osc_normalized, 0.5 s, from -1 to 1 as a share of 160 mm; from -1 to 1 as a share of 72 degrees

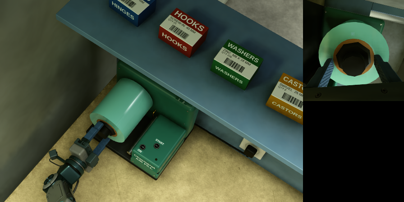R 118 -691 149, 1 -100 -1, 29 0 96, 75. Camera -313 -163 1627, 22 -43 -88, -82 -57 7

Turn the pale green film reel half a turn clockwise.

[-0.010, 0.405, 0.074, -0.001, -0.003, 0.000, -1.00]
